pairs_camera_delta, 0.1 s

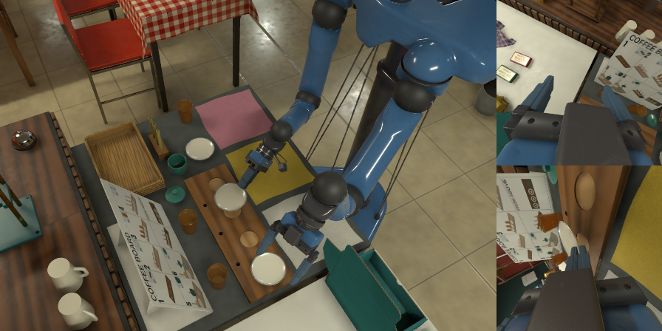R -18 65 1505, -58 80 12, 39 14 91, 4. L 71 233 1039, -49 82 30, -72 -57 39, 94. Base. Camera 2130, 3 -59 -81

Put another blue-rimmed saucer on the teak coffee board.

R: position x=+16 y=+29 z=-21 rotation rx=-0.3 ry=-1.5 rz=-2.6 grip=-4 | L: position x=+0 y=+0 z=+0 | base forward=+0 left=+0 turn_left=+0.0
